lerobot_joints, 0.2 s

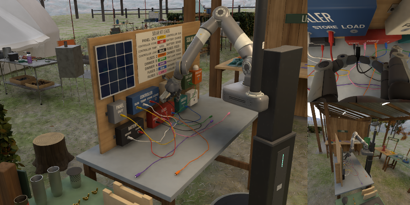R joints 12 45 54 126 86 -48 30, 542 273 217, 49 11 -87, 22 -97 1, 6, tips 0 -18 158, 30 101 174, 0 11 161, -30 94 177. Torso joints 897. Base. Camera -923 1364 851, 78 -53 -33, -57 -82 -4
{"j1.pos": 11.5, "j2.pos": 44.7, "j3.pos": 53.8, "j4.pos": 126.1, "j5.pos": 86.4, "j6.pos": -48.1, "j7.pos": 30.3, "grip.pos": 4, "thumb_x.pos": 0.0, "thumb_y.pos": -17.6, "thumb_z.pos": 158.1, "index_x.pos": 30.3, "index_y.pos": 101.4, "index_z.pos": 174.3, "middle_x.pos": 0.0, "middle_y.pos": 11.3, "middle_z.pos": 160.7, "ring_x.pos": -30.3, "ring_y.pos": 94.2, "ring_z.pos": 176.7, "t1.pos": 896.8, "forward.pos": 0.0, "left.pos": 0.0, "turn_left.pos": 0.0}

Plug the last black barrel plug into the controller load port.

{"j1.pos": 10.1, "j2.pos": 46.3, "j3.pos": 53.5, "j4.pos": 123.2, "j5.pos": 87.2, "j6.pos": -48.3, "j7.pos": 28.5, "grip.pos": 0, "thumb_x.pos": 0.0, "thumb_y.pos": -10.6, "thumb_z.pos": 154.1, "index_x.pos": 30.3, "index_y.pos": 107.5, "index_z.pos": 170.4, "middle_x.pos": 0.0, "middle_y.pos": 2.2, "middle_z.pos": 155.6, "ring_x.pos": -30.3, "ring_y.pos": 93.4, "ring_z.pos": 176.5, "t1.pos": 896.9, "forward.pos": 0.0, "left.pos": 0.0, "turn_left.pos": 0.0}
